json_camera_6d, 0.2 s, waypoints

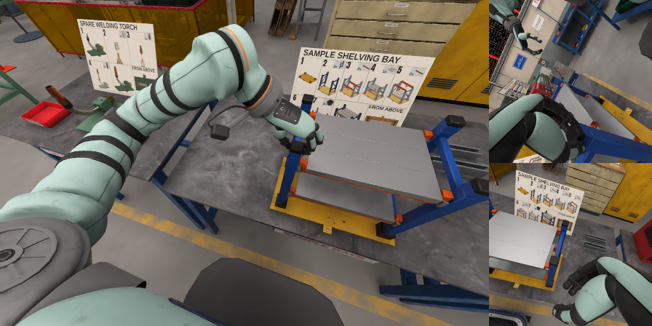R 382 62 143, -44 58 68, 59 -38 71, 24, tips 13 21 105, 18 58 105, 4 58 105. L 104 -31 355, 27 40 88, -90 -21 37, 19, tips 10 -23 104, 18 -55 105, 2 -55 105. Base. Head 19 46. Camera 1314, -6 -57 -82
{"right": {"position": [0.382, 0.062, 0.143], "rotation": [-0.672, -0.721, 0.171, 0.592, -0.384, 0.709], "gripper": 0.024, "thumb": [0.013, 0.021, 0.105], "index": [0.018, 0.058, 0.105], "middle": [0.004, 0.058, 0.105]}, "left": {"position": [0.104, -0.031, 0.355], "rotation": [-0.335, 0.890, -0.309, -0.904, -0.211, 0.373], "gripper": 0.019, "thumb": [0.010, -0.023, 0.104], "index": [0.018, -0.055, 0.105], "middle": [0.002, -0.055, 0.105]}, "base": [0.000, 0.000, 0.000], "head": [0.334, 0.800]}

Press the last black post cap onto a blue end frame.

{"right": {"position": [0.381, 0.060, 0.144], "rotation": [-0.672, -0.721, 0.170, 0.590, -0.382, 0.711], "gripper": 0.024, "thumb": [0.013, 0.021, 0.104], "index": [0.017, 0.058, 0.105], "middle": [0.004, 0.058, 0.104]}, "left": {"position": [0.104, -0.033, 0.351], "rotation": [-0.342, 0.886, -0.314, -0.903, -0.217, 0.372], "gripper": 0.005, "thumb": [0.017, -0.059, 0.085], "index": [0.016, -0.029, 0.094], "middle": [0.004, -0.040, 0.099]}, "base": [-0.001, 0.000, 0.000], "head": [0.329, 0.799]}
